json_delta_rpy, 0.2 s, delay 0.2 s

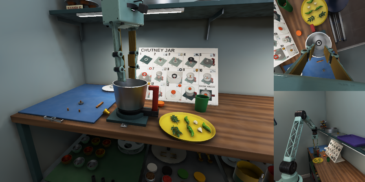R 737 -206 174, -4 -2 -100, 6 100 -2, 45. Camera 416 180 266, 55 -78 -30, -81 -58 1

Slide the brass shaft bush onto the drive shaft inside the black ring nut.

{"arm": {"position": {"x": 21.0, "y": 12.0, "z": 9.1}, "rotation": {"roll": -1.1, "pitch": 6.9, "yaw": 3.3}, "grip": 0.20}}
